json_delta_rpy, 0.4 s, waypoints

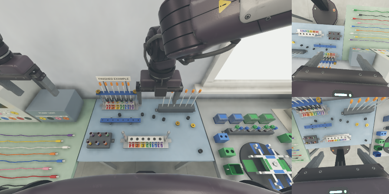R 374 -40 1250, 0 0 -100, 0 -100 0, 110. L 374 356 1296, 0 -1 -100, 2 100 -1, 110. Base. Head 0 52. Camera 130 1 1583, 61 0 -79, 0 -100 0

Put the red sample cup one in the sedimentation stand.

{"right": {"position": {"x": 0.0, "y": 0.7, "z": 0.1}}, "left": {"position": {"x": -21.7, "y": 49.4, "z": -47.1}, "rotation": {"roll": -4.9, "pitch": -4.6, "yaw": -19.5}}, "base": {"forward": 0.0, "left": -0.1, "turn_left": 0.0}}
